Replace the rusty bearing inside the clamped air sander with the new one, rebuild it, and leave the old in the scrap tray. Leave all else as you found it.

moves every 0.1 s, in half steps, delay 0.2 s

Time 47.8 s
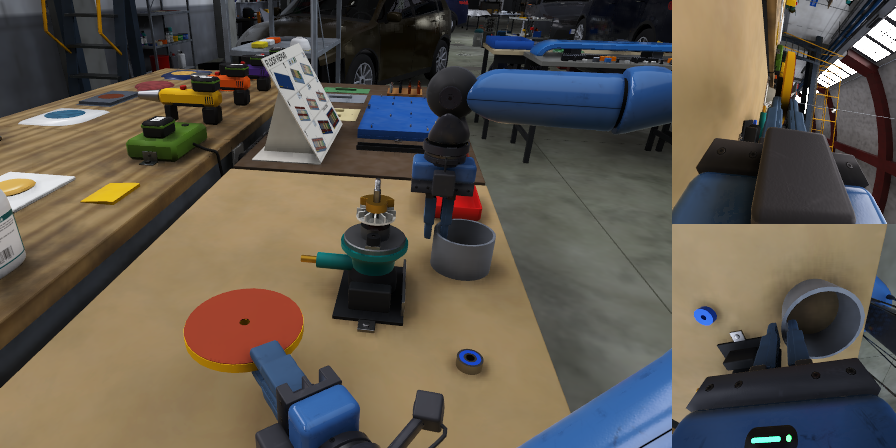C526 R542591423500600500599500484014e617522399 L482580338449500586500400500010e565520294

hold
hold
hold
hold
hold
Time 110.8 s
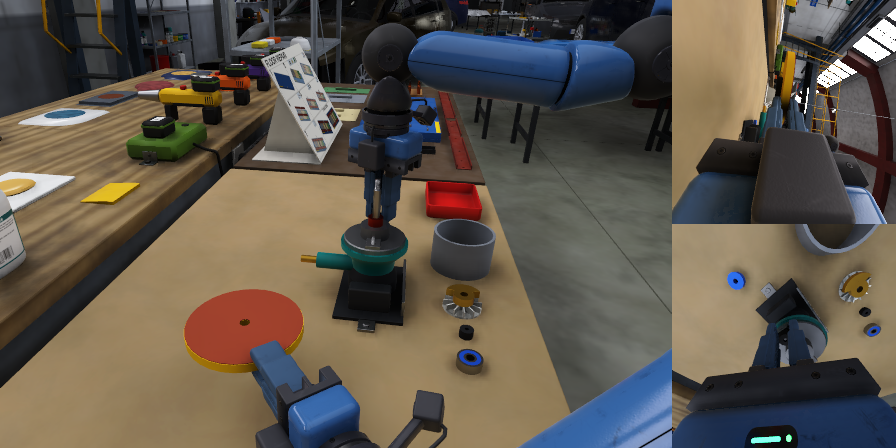C526 R517576411500600500585500448017e596516400 L482580338449500586500400500010e565520294

R491498498500388500500
R493498496500394500510
R495498496499424502507
R497498497499460502500
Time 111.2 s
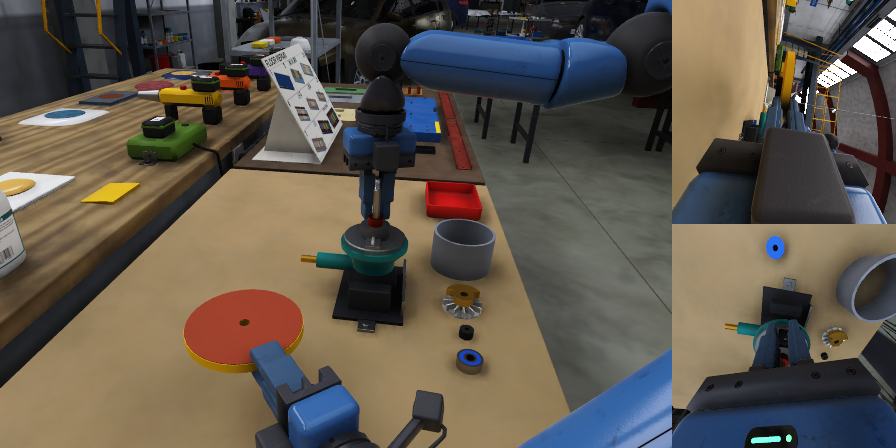C526 R515576411500600500595500530016e594516400 L482580338449500586500400500010e565520294

R501498498500494500500
R503498500500524500500
R506500502500562500500
R507500504500596500500
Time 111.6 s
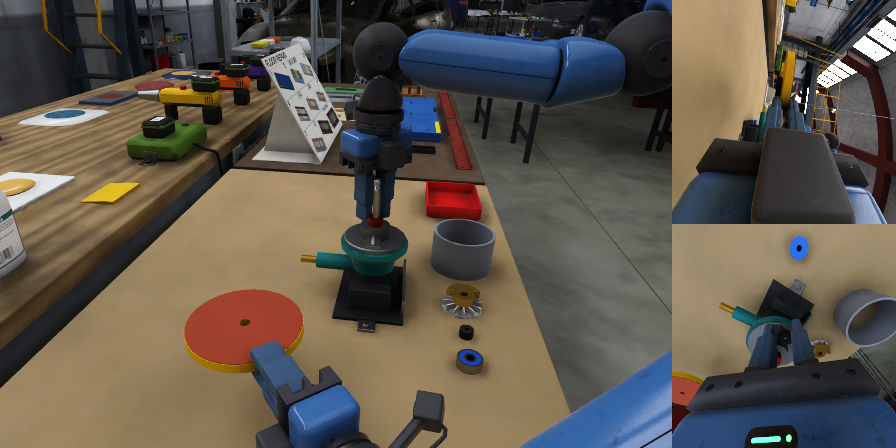C526 R514576410500600500586500551023e593515400 L482580338449500586500400500010e565520294

R510500501500610500500
R511500499500612500500
R510500498500612500500
R508500497500606500488
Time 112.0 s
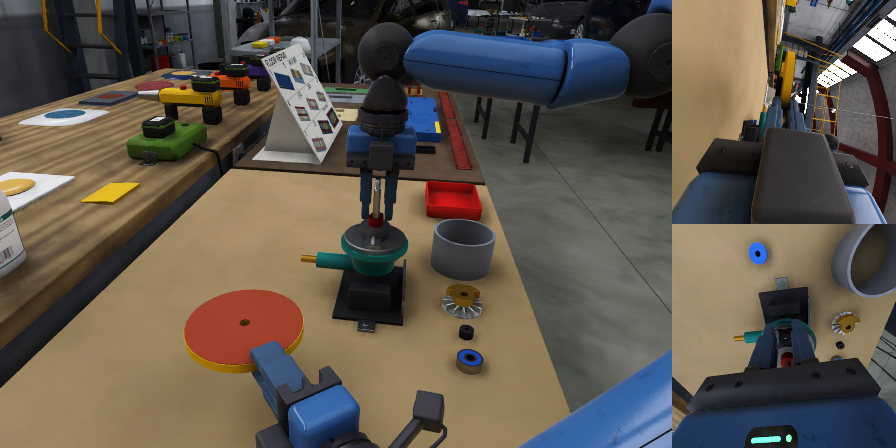C526 R516576411500600500598500481023e595516400 L482580338449500586500400500010e565520294

R507500495500576500500
R503498497500540500500
R500498500500506500500
R499498502500476500500
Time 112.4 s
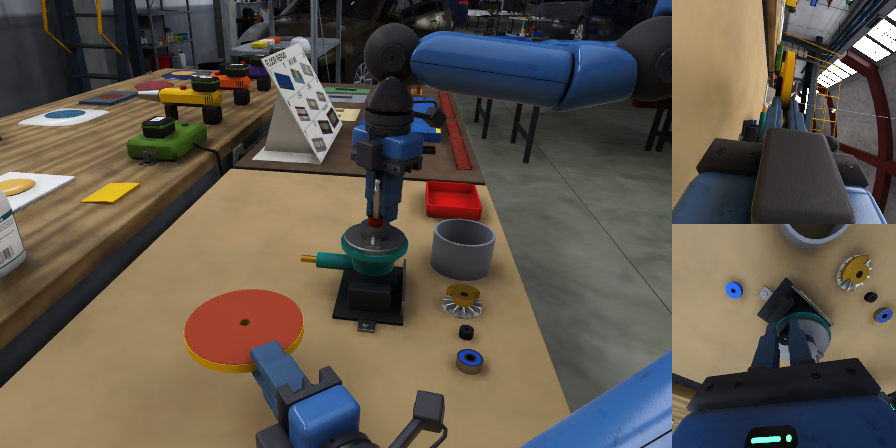C526 R517576410500600500565500424018e597517400 L482580338449500586500400500010e565520294

R495498503500438500500
R493498505500404500500
R492498503500392500500
R492498501500388500500
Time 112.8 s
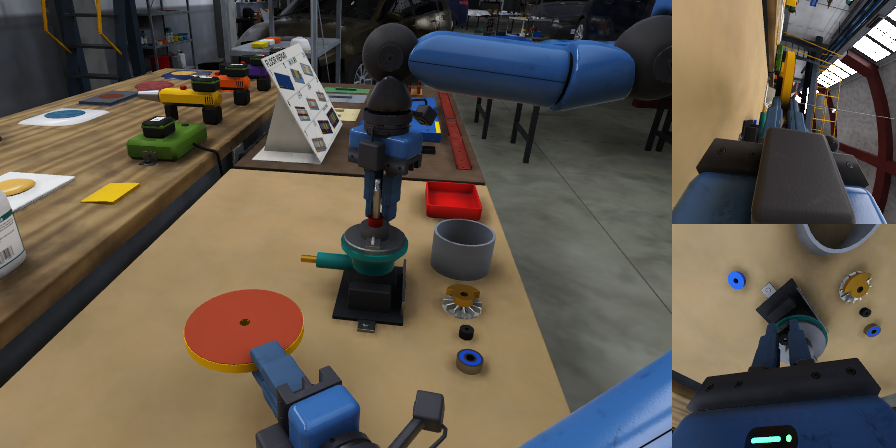C526 R517576411500600500586500448017e596516400 L482580338449500586500400500010e565520294

R490498499500388500500
R491498498500394500510
R494498498500424500507
R497498497500460500500
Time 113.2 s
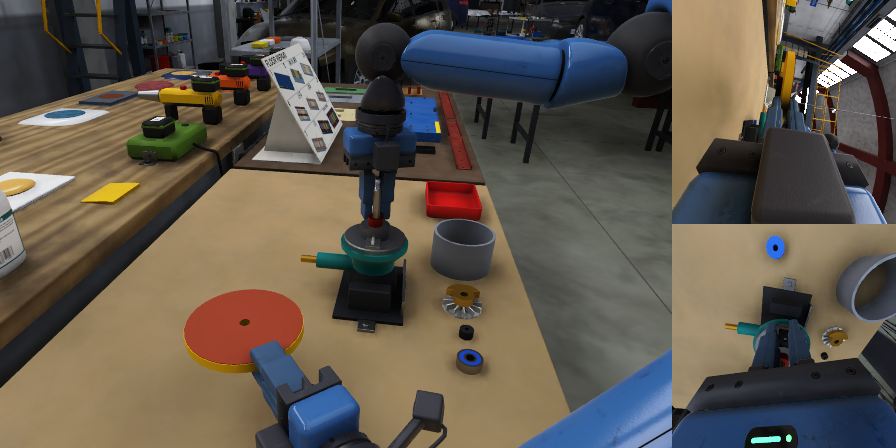C526 R515576411500600500595500530017e594516400 L482580338449500586500400500010e565520294

R501500498500494500500
R504500501500524500500
R506500502500562500500
R509500502500596500500
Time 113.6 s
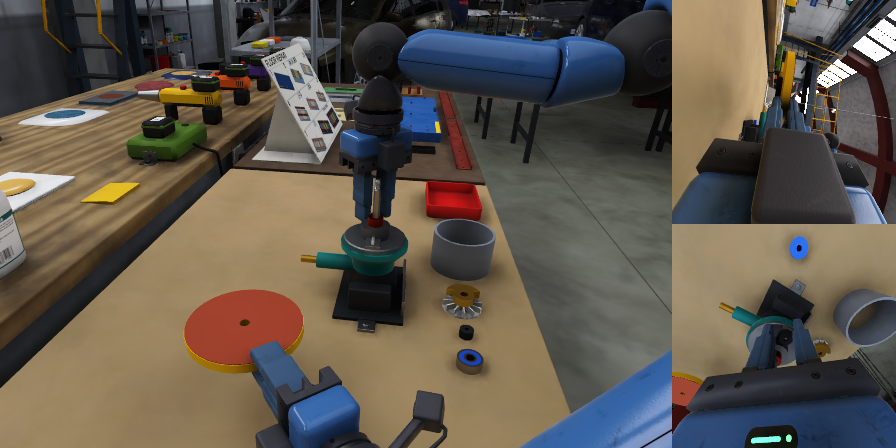C526 R514576410500600500586500551025e593515400 L482580338449500586500400500010e565520294

R510498501500610500500
R511498499500612500500
R510500498500612500500
R508500497500606500488
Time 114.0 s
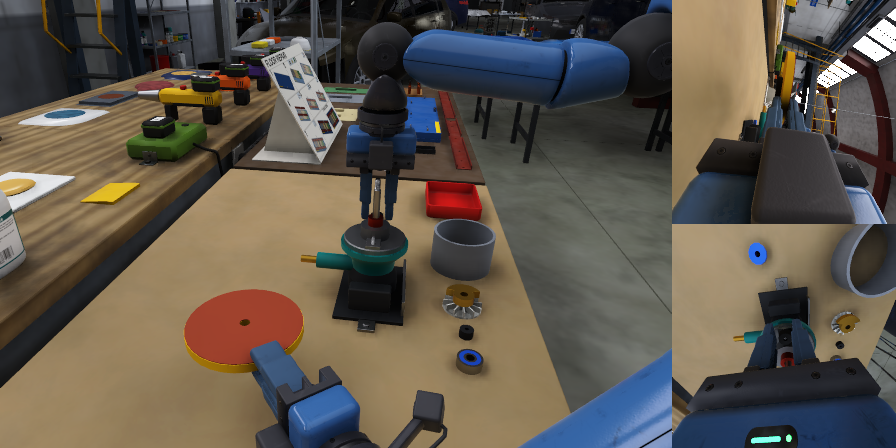C526 R516576411500600500598500481024e595516400 L482580338449500586500400500010e565520294

R505500497500576500500
R503500497500542500500
R501500498500518500500
hold
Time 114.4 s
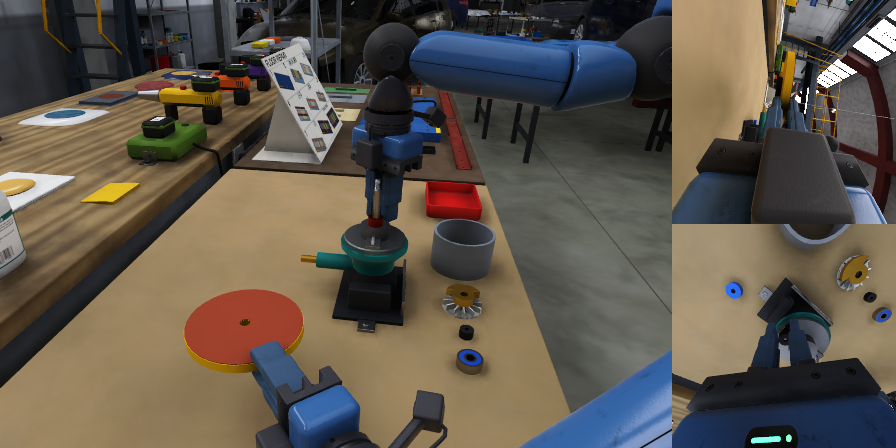C526 R518576410500600500565500424018e597517400 L482580338449500586500400500010e565520294

R500500500500500500494
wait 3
R500500500500488500500
R499500502500470500500
R495500503500436500500
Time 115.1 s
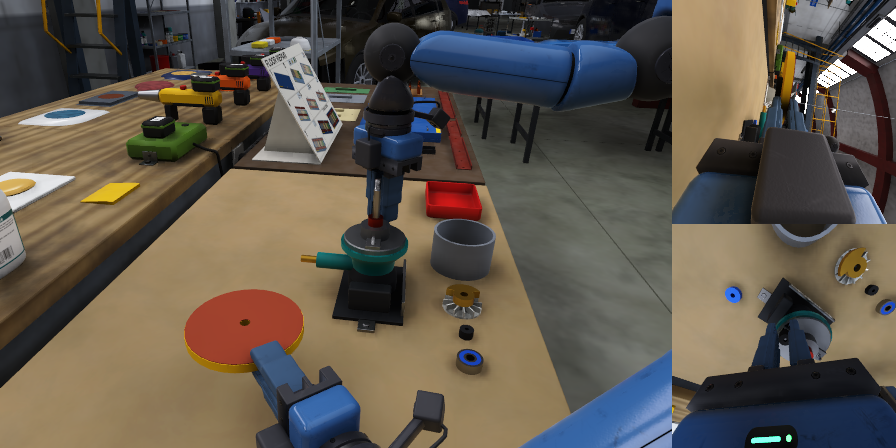C526 R518576410500600500562500421018e597517400 L483580338449500586500400500010e565520294

R492498503500404500500
R490498502500392500500
R492500501500388500500
R491500498500388500500
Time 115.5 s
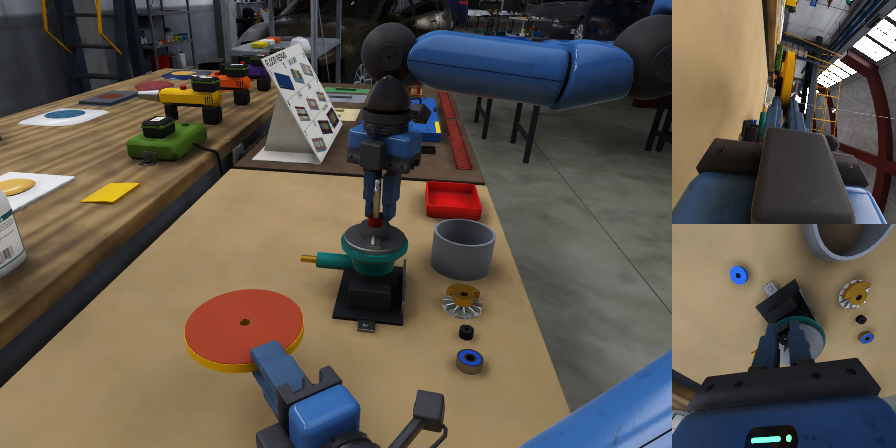C526 R517576411500600500591500458018e596516400 L483580338449500586500400500010e565520294

R493498496500394500510
R495500496499424502506
R497500497499460502500
R501500498500494500500
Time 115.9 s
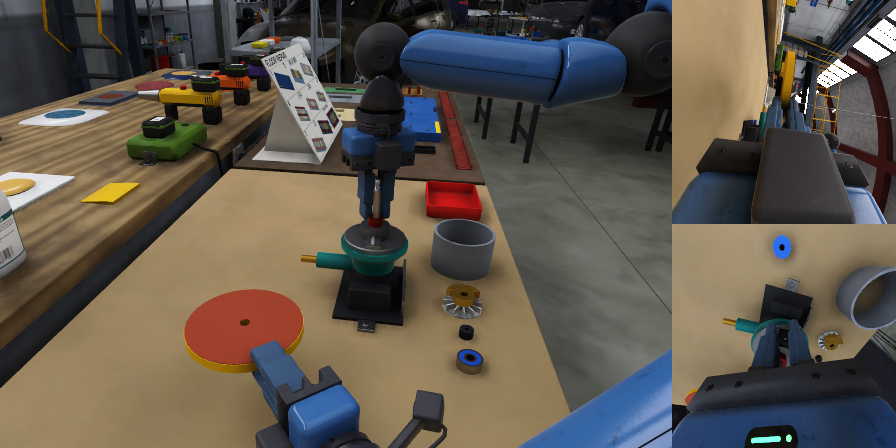C526 R514576411500600500592500539018e594515400 L482580338449500586500400500010e565520294

R503498500500524500500
R506498502500562500500
R507500504500596500500
R510500501500610500500
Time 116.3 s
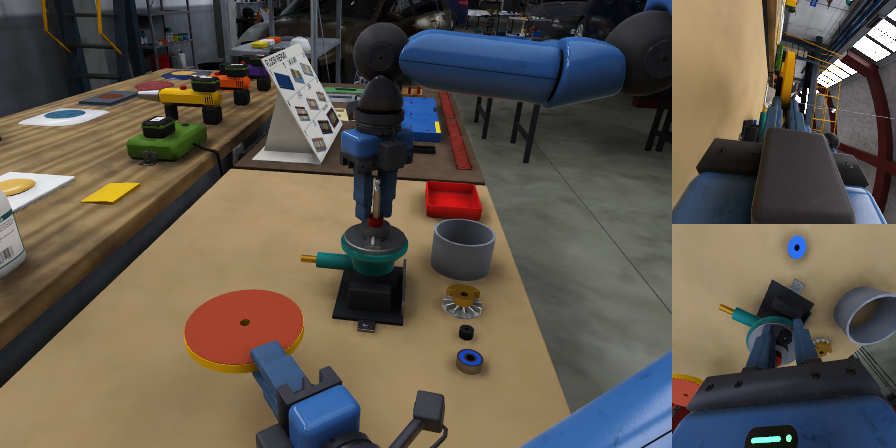C526 R514576410500600500588500547028e593515400 L483580338449500586500400500010e565520294

R511500499500612500500
R510500498500610500500
R508498497500606500488
R505498494500576500500
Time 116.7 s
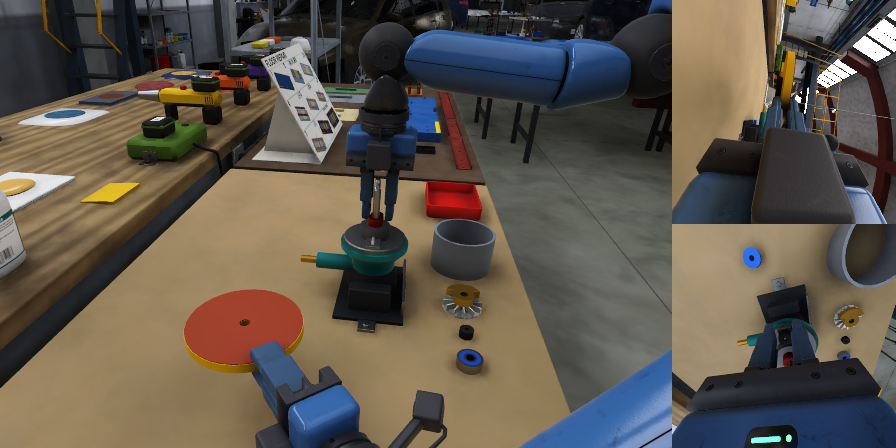C526 R516576411500600500596500470024e596516400 L482580338449500586500400500010e565520294

R503500497500540500500
R500500500500506500500
R499500502500476500500
R496500502500438500500
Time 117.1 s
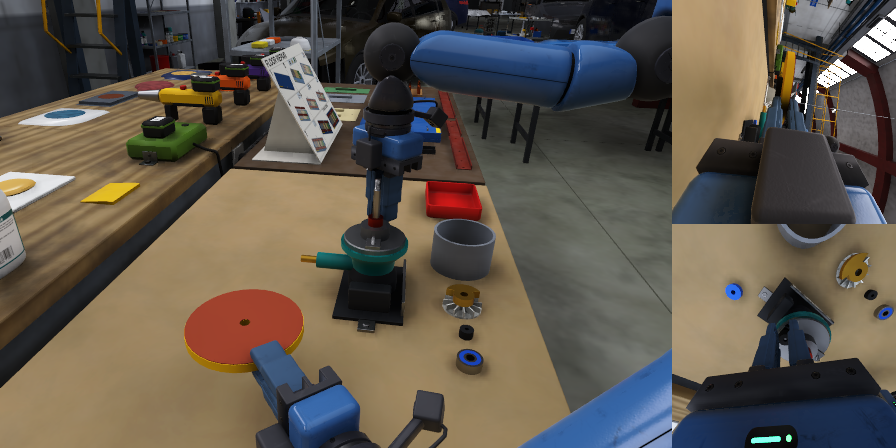C526 R518576410500600500564500423017e597517400 L482580338449500586500400500010e565520294

R492500503500404500500
R490500502500390500500
R492500501500388500500
R491500498500390500500
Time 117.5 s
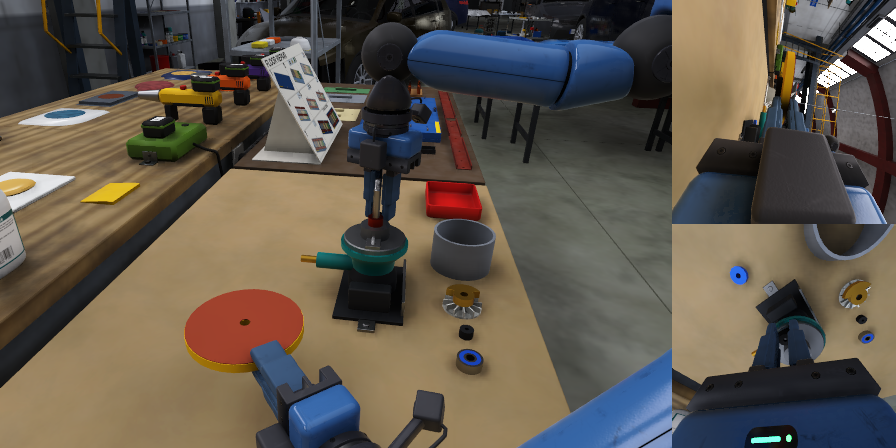C526 R517576411500600500590500457017e596516400 L483580338449500586500400500010e565520294

R493500496500394500510
R495500496500424500507
R497500497500460500500
R501500498499494502500
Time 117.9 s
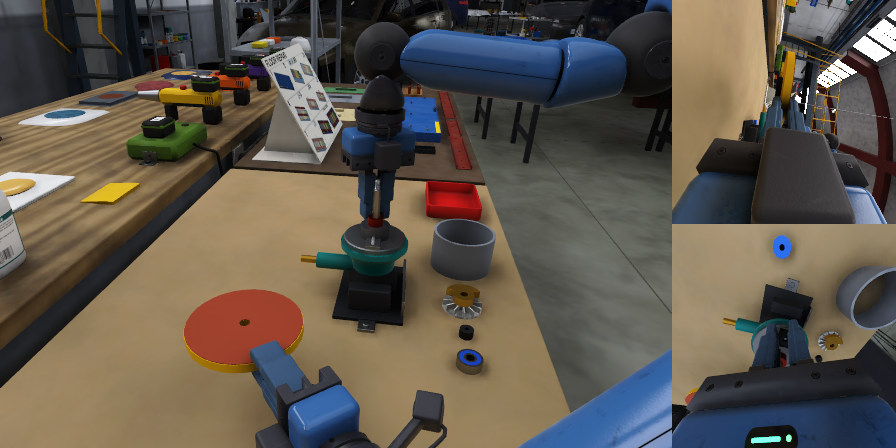C526 R514576411500600500592500539017e594515400 L482580338449500586500400500010e565520294

R503498500499524502500
R506498502500562500500
R507498504500596500500
R509500502500610500500
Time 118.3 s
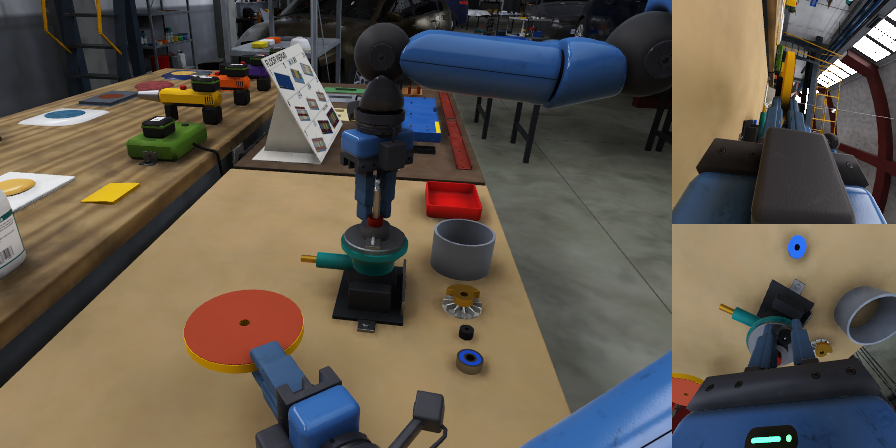C526 R514576410500600500588500547024e594515400 L482580338449500586500400500010e565520294

R511500499500610500500
R511500496500612500500
R510500495500606500488
R505498497500576500500
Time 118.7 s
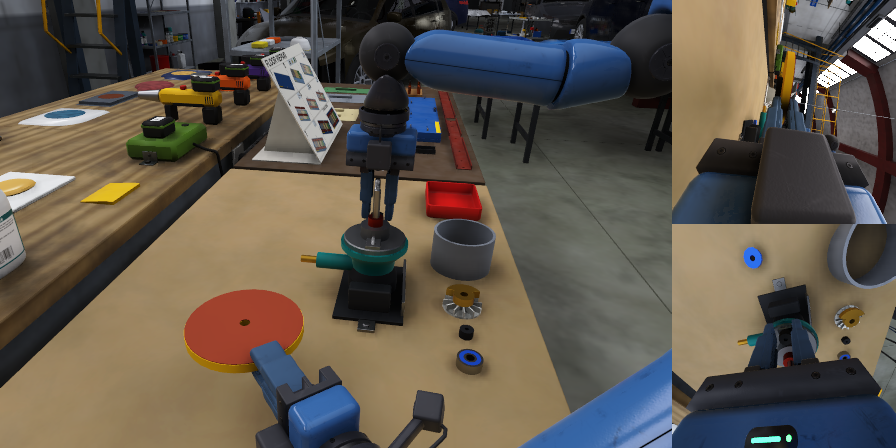C526 R516576411500600500596500471024e596516400 L482580338449500586500400500010e565520294

R501498498500540500500
R500500500500506500500
R499500502500478500500
R496500502500438500500
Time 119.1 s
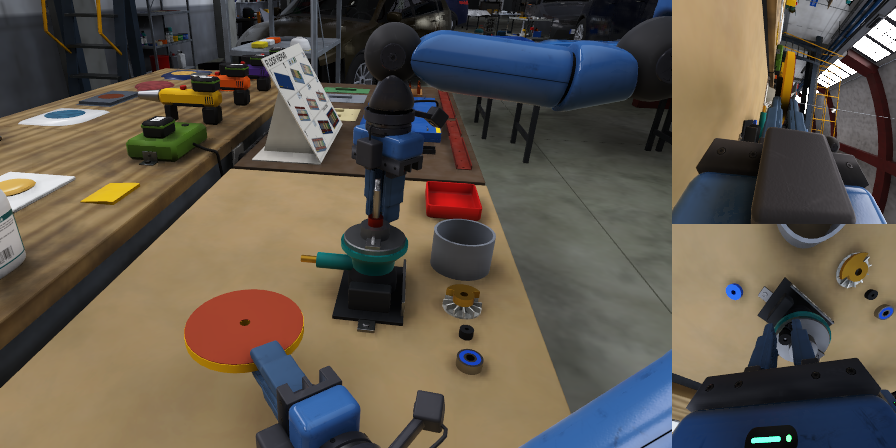C526 R518576410500600500564501423023e597517400 L483580338449500586500400500010e565520294

R493500505500404500500
R492500503500390500500
R492500501500388500500
R491500498500388500500
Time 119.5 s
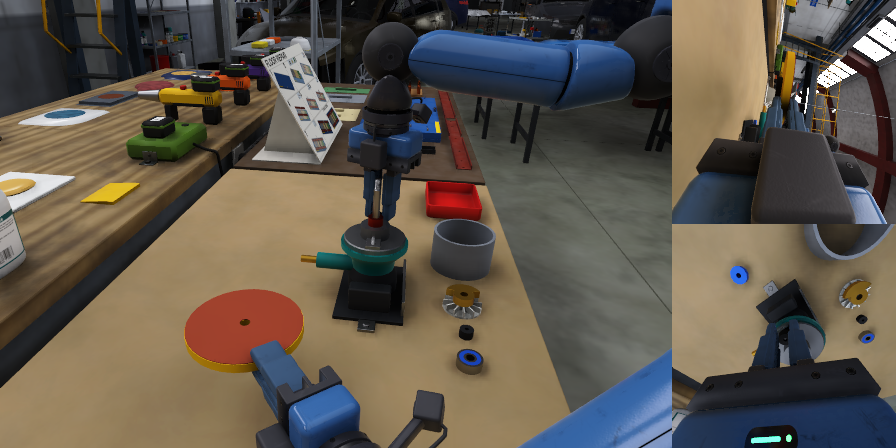C526 R517576411500600500590500457017e596516400 L483580338449500586500400500010e565520294

R491500498500394500510
R494500498500424500507
R498500499500460500500
R500500500500494500500
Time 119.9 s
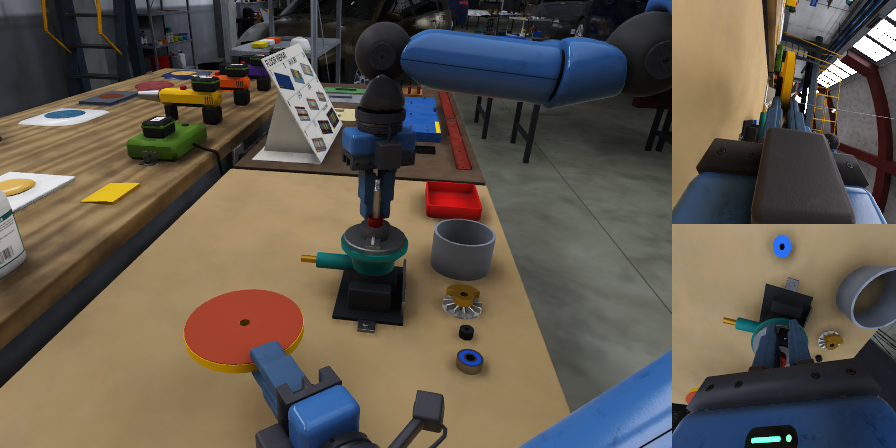C526 R515576411500600500592500539017e594515400 L482580338449500586500400500010e565520294

R502500501500524500500
R506498502500562500500
R509498502500596500500
R510500501502610501500
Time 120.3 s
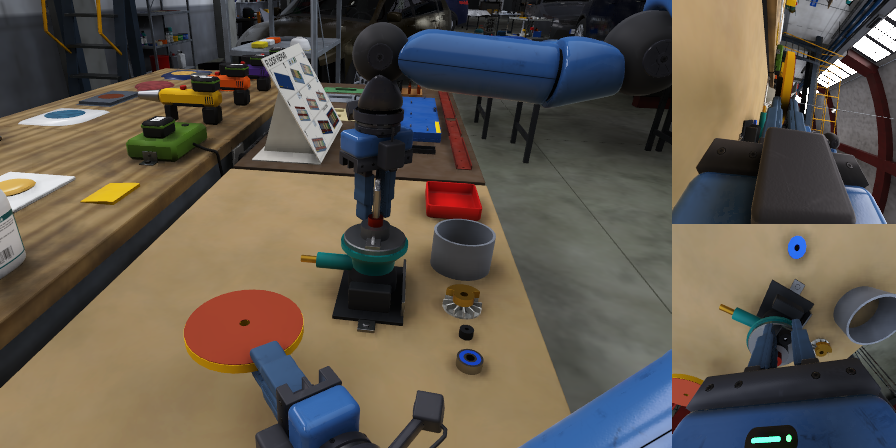C526 R514576411500600500588500547024e593515400 L482580338449500586500400500010e565520294

R510500498500610500500
R508500497500612500500
R508500497500606500488
R507500495500576500500
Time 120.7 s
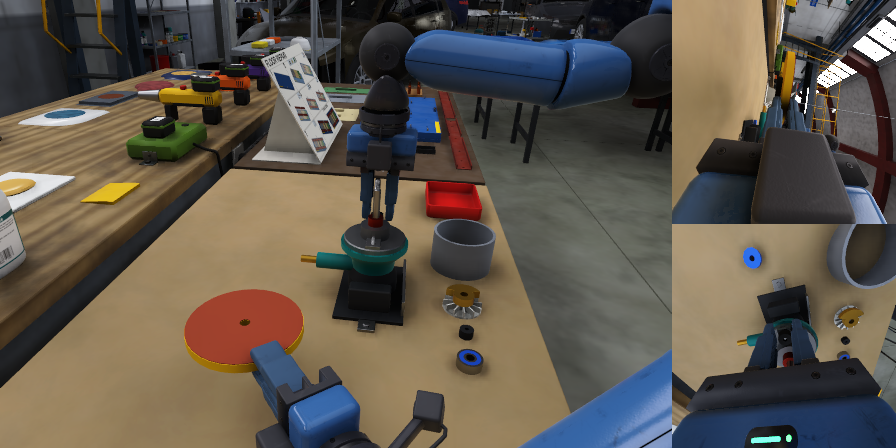C526 R516576411500600500596500471024e596516400 L483580338449500586500400500010e565520294

R503498497500542500500
R501498498500518500500
hold
R500498500500500500494
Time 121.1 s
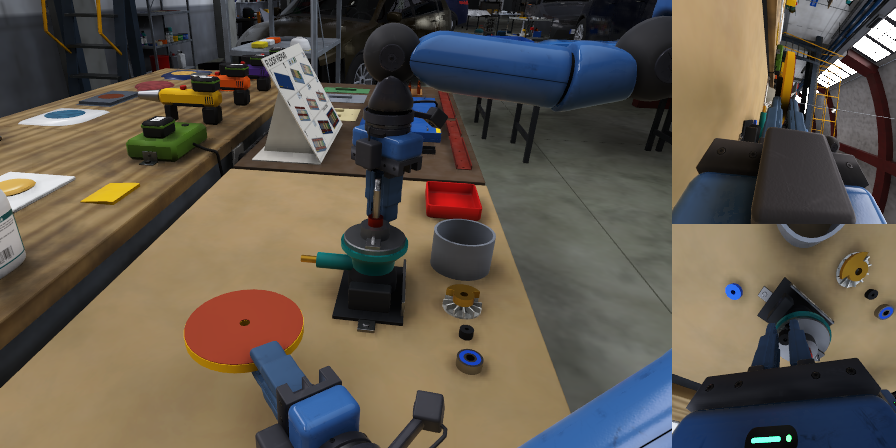C526 R517576410500600500564500423018e597517400 L482580338449500586500400500010e565520294

hold
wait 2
R500498500500488500500
R499498502500470500500
R496498505500438500500
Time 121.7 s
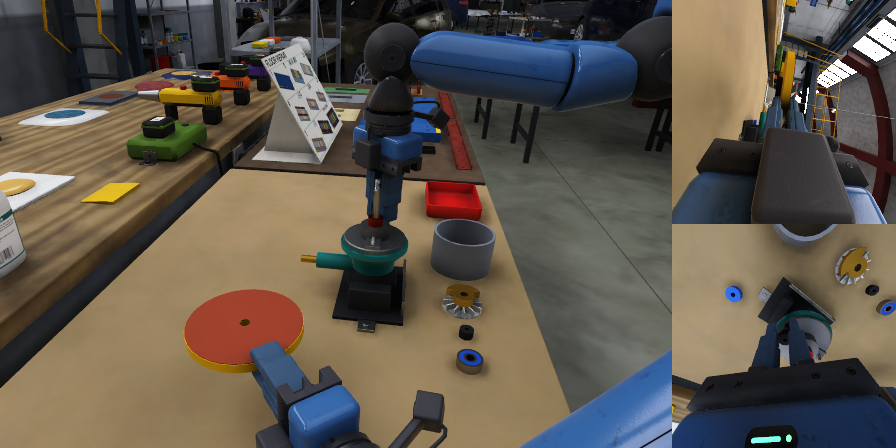C526 R517576410500600500563500422017e597517400 L482580338449500586500400500010e565520294

R493498505500406500500
R492498503500392500500
R490498502500388500500
R490498499500388500500
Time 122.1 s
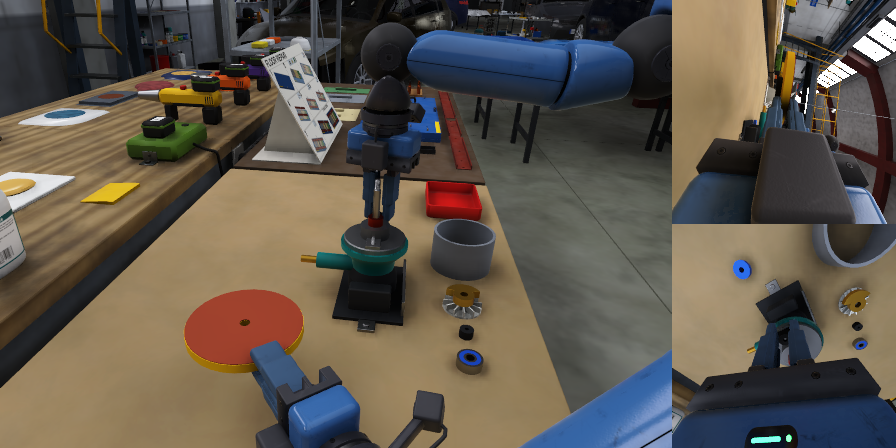C526 R516576411500600500594500467017e596516400 L482580338449500586500400500010e565520294

R491498498500394500510
R494498498500424500506
R498498499500460500500
R500498500500494500500
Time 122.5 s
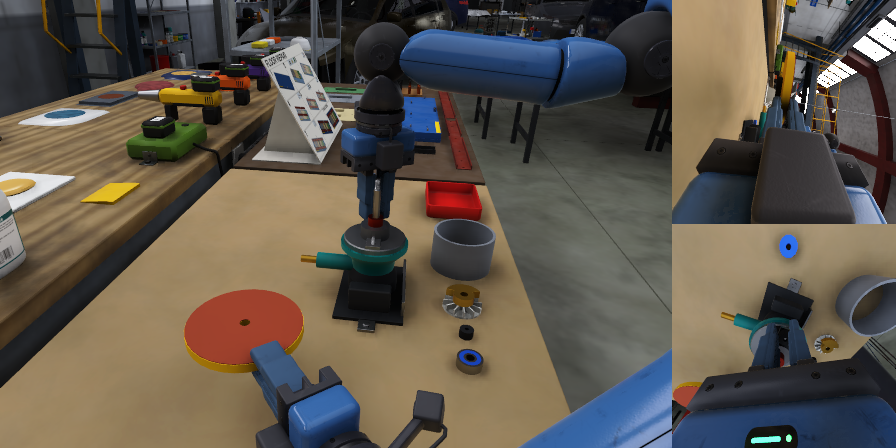C526 R514576411500600500589500545017e594515400 L482580338449500586500400500010e565520294

R503500500500524500500
R506500502500562500500
R509500502500596500500
R510500501500610500500
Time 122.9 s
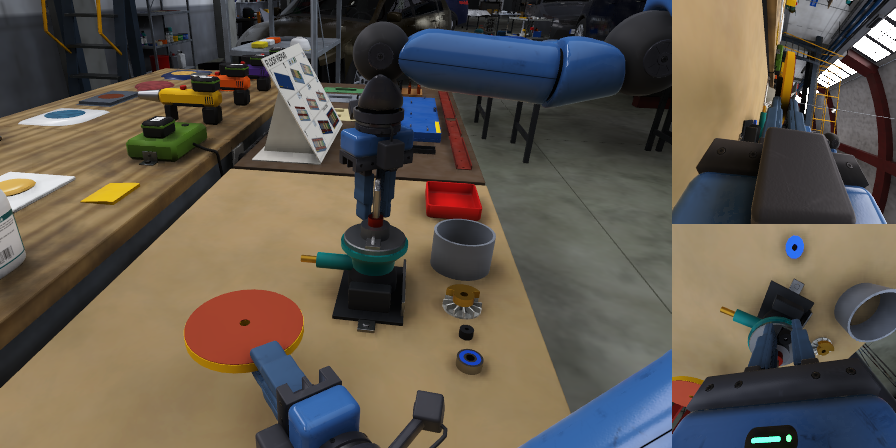C526 R514576411500600500591500541023e593515400 L482580338449500586500400500010e565520294

R511500499500610500500
R511500496500610500500
R510500495500606500488
R505498497500576500500
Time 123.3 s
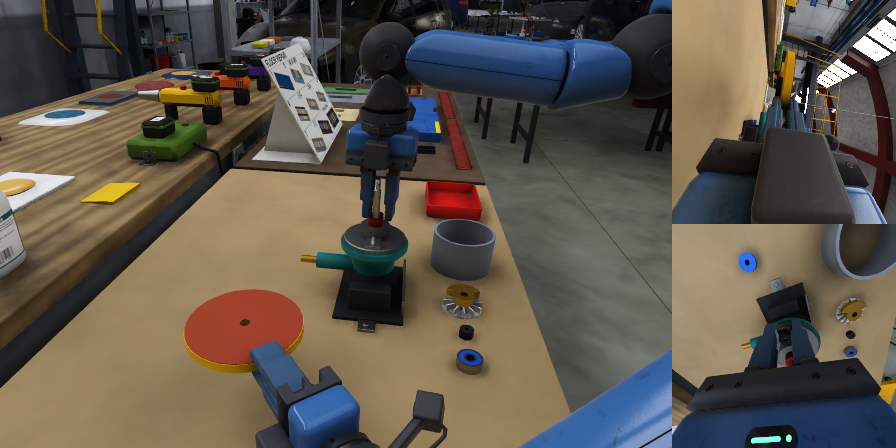C526 R516576411500600500592500461023e595516400 L482580338449500586500400500010e565520294

R501498498500540500500
R500500500500508500500
R499500502500478500500
R495500503500438500500
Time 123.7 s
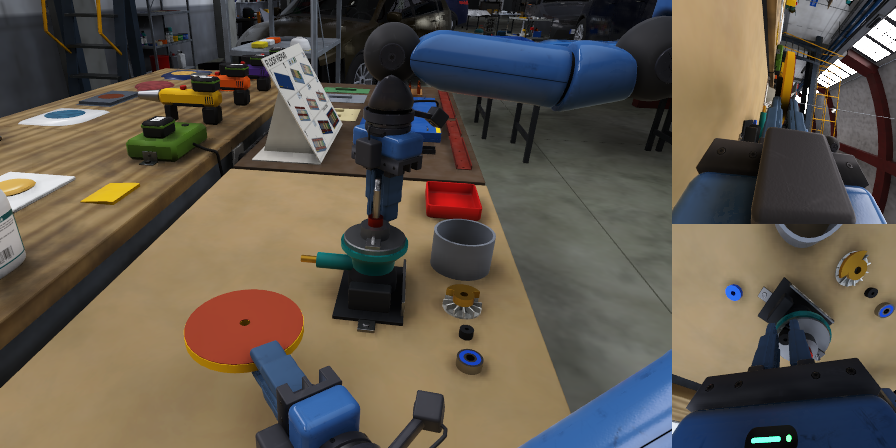C526 R517576410500600500564500423018e597517400 L482580338449500586500400500010e565520294

R493500505500404500500
R492500503500390500500
R492500501500388500500
R491500498500388500500
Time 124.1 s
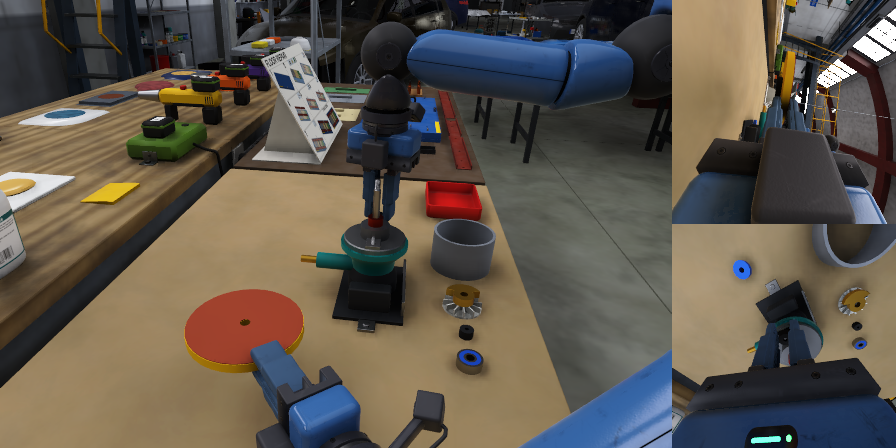C526 R516576411500600500594500467018e596516400 L483580338449500586500400500010e565520294

R491500498500394500510
R494500498500424500506
R497500497500460500500
R501500498500492500500
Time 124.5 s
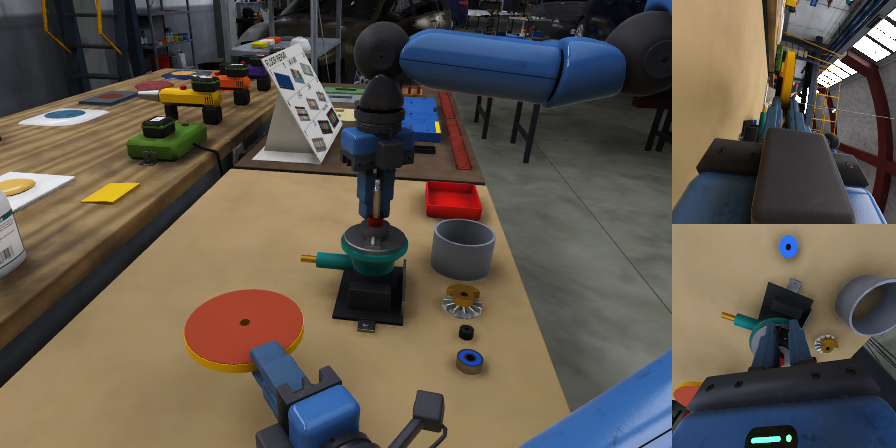C526 R514576411500600500589500545018e594515400 L482580338449500586500400500010e565520294

R503500500500520500500
R504498501500556500500
R507498501500584500500
R508500499500596500500
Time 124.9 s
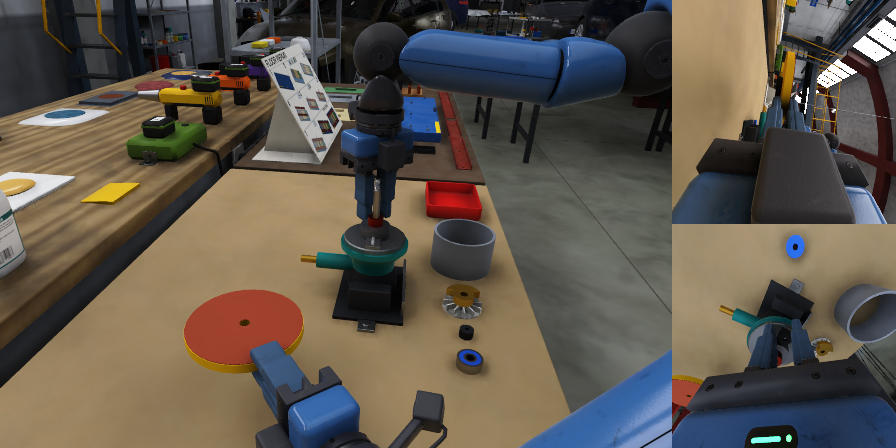C526 R514576410500600500590500543024e594515400 L482580338449500586500400500010e565520294

R508500499500598500500
R507500498500598500500
R505500497500594500476
R504498495500568500500
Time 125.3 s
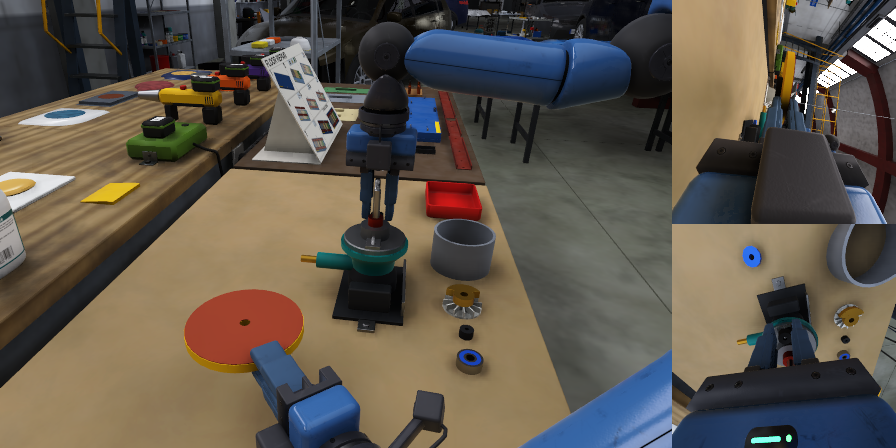C526 R516576410500600500596500472024e595516400 L482580338449500586500400500010e565520294

R503498497500536500500
R500500500500506500500
R500500500500482500500
R499498502500452500500
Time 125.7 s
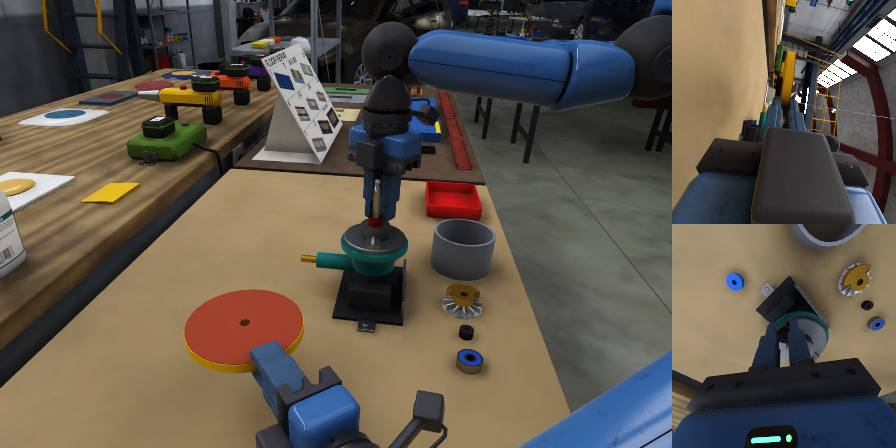C526 R517576410500600500576500435017e596516400 L482580338449500586500400500010e565520294

R496498502500426500500
R496496502500416500500
R496496502500414500500
R496498499500414500500
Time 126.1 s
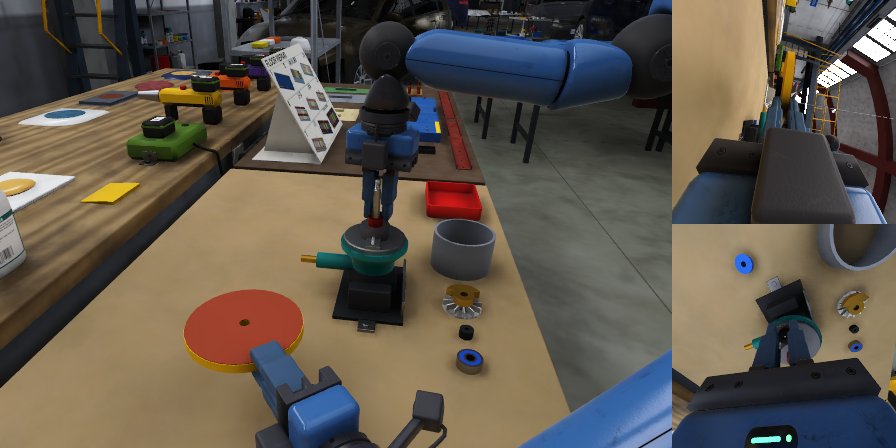C526 R516576410500600500596500472016e595516400 L482580338449500586500400500010e565520294

R496498499500420500500
R496498499500442500500
R498498499500468500500
hold
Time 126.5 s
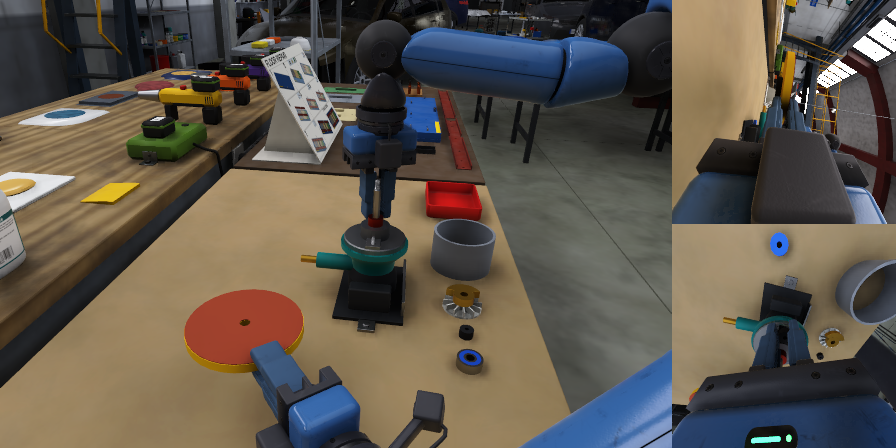C526 R515575410500600500595500532016e594516400 L482580338449500586500400500010e565520294

R500498500500496500500
hold
hold
R502484501
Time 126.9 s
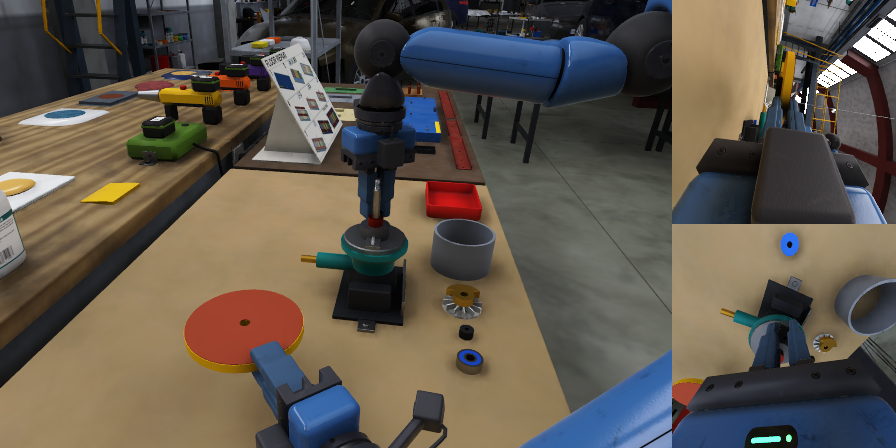C526 R515575410501600500591500541016e594515400 L482580338449500586500400500010e565520294

R505466504
R517462523
R533470544500502500500
R543492555500512500500
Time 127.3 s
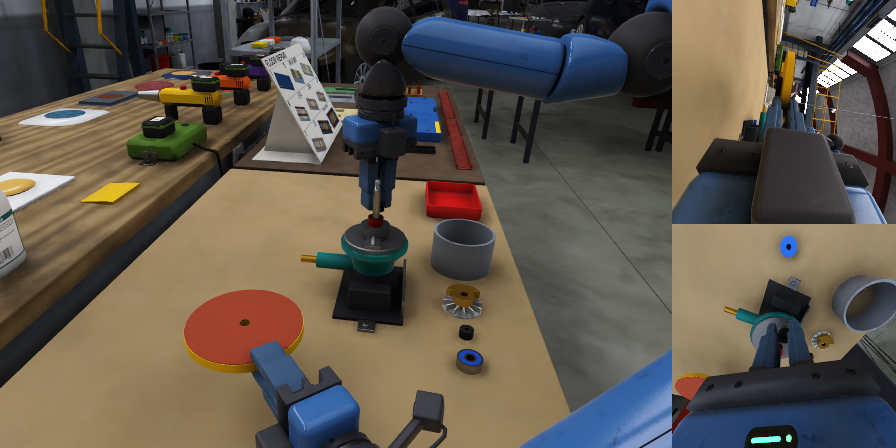C526 R515570411500600500591500541016e594516400 L482580338449500586500400500010e565520294

R543512555500524500500
R535524545500538500500
R524532536500552500500
R521542528501556498500
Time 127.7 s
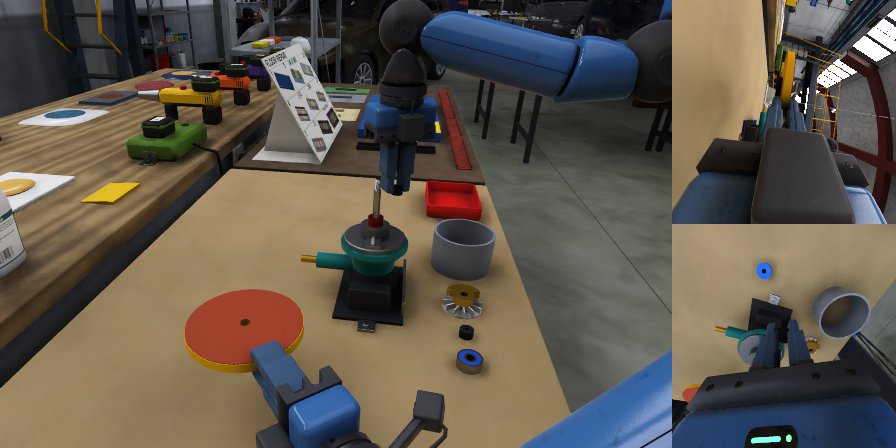C526 R524570423500600499596500529016e600518403 L483580338449500586500400500010e565520294

R517548523503554500500
R513560516502536501500
R509572511500516500500
R505576507500506500500
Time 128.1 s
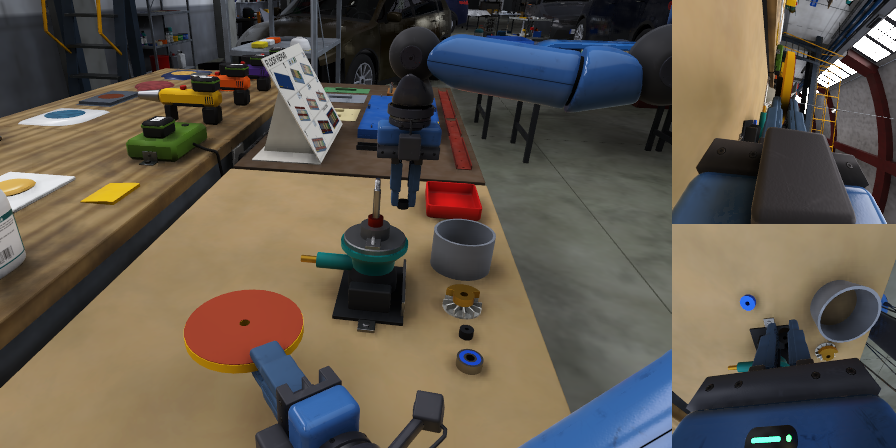C526 R528580429500600500599500489016e604519404 L482580338449500586500400500010e565520294

R502574504
R500560500
R500542500
R501528498
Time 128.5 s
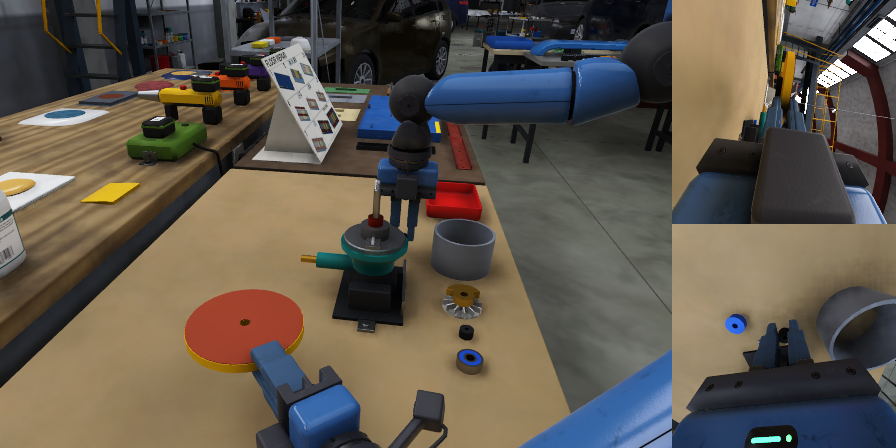C526 R529597430500600500599499484016e603518405 L482580338449500586500400500010e565520294

R501518498
R500508500
R500502500500500500510
R500500500500500500508
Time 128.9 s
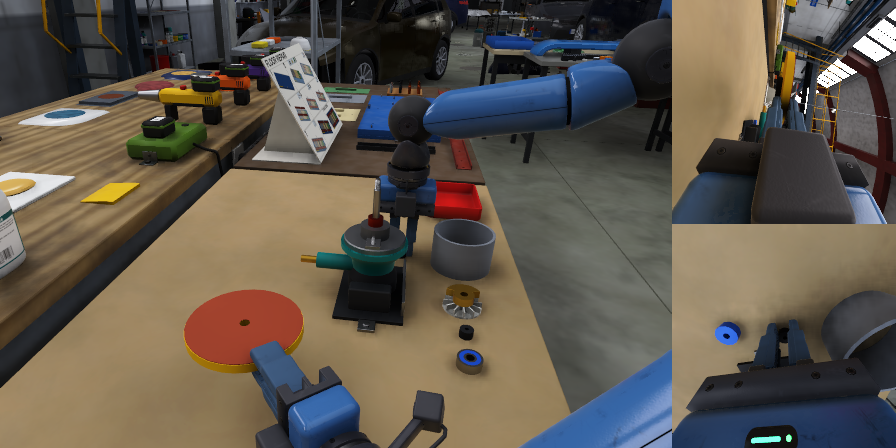C526 R529603430500600500599500484016e601518405 L482580338449500586500400500010e565520294

hold
R500498500
hold
hold
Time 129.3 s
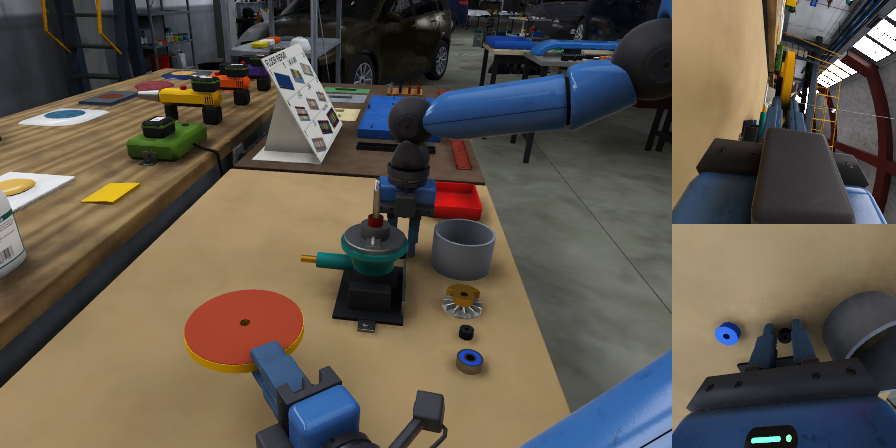C526 R529603430500600500599500485024e601517405 L482580338449500586500400500010e565520294

hold
hold
hold
R500482500
R500458500
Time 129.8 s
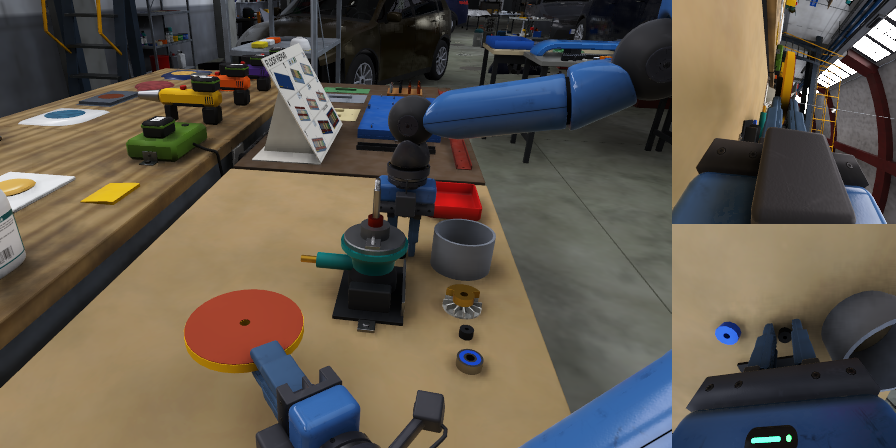C526 R529603430500600500599500485024e601517405 L482580338449500586500400500010e565520294

R502432501
R501412498
R498400493
R495396485500498500512
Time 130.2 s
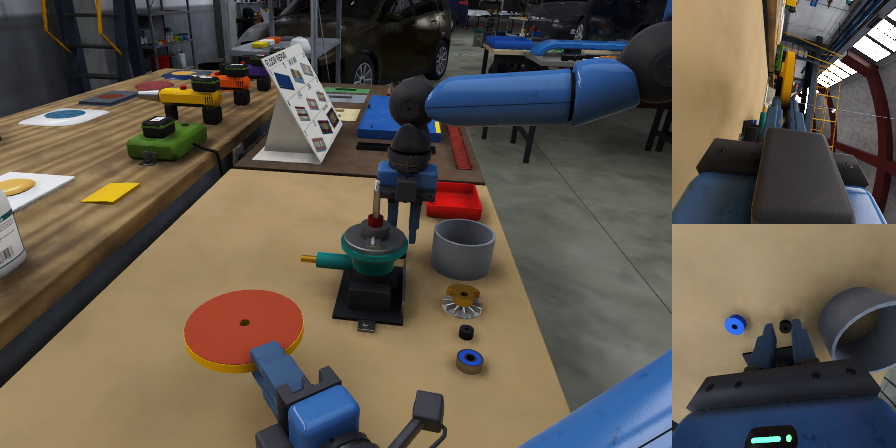C526 R529594430500600500599500485024e603518405 L482580338449500586500400500010e565520294

R486402473500494500500
R478408458498490499527
R470416443498486499500
R466426432500484500510
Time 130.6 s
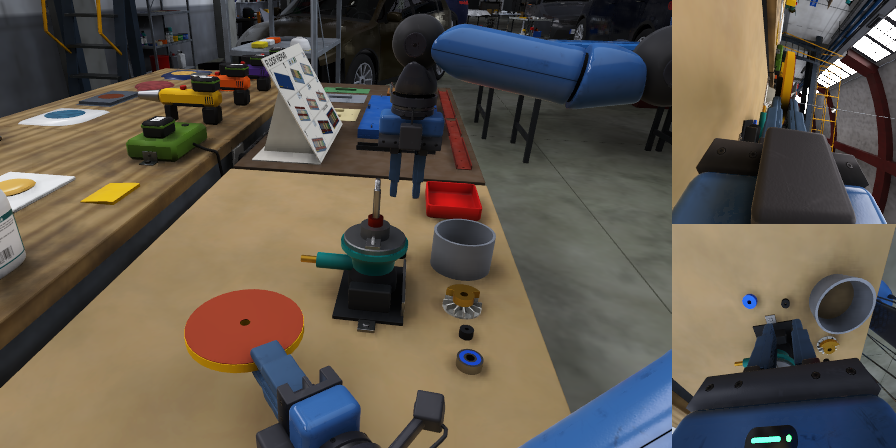C526 R528572427499600500599501487031e604519403 L483580338449500586500400500010e565520294

R461442422500488500500
R459462418498494499500
R466500429
R474538447
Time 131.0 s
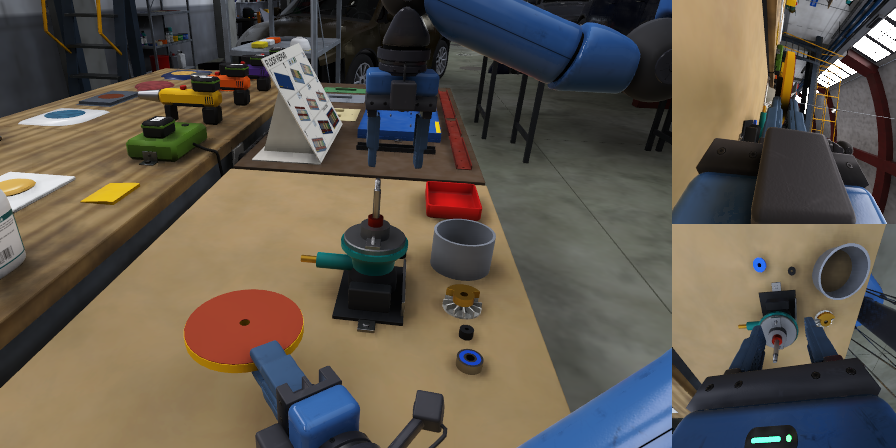C526 R520555412499600500600501497056e597517400 L482580338449500586500400500010e565520294

R486566473
R497578495
R502572501
R502556501
